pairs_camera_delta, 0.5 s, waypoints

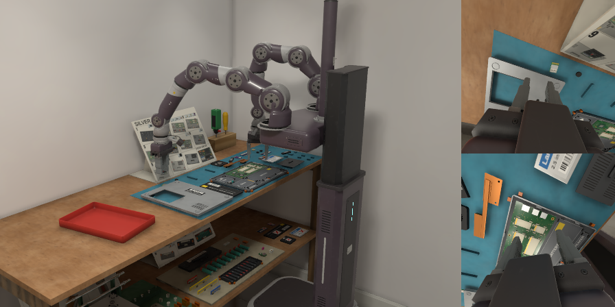R 130 16 2364, 0 96 29, 100 2 -9, 72. L -294 70 2117, -1 95 30, 48 -26 84, 34. Base. Camera 785, 0 -95 -30

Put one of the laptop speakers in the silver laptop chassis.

R: position x=+111 y=-51 z=+170 rotation rx=-0.4 ry=-28.1 rz=-8.4 | L: position x=+0 y=+0 z=+1 rotation rx=-0.1 ry=+0.0 rz=+0.0 | base forward=+0 left=+0 turn_left=+0.0
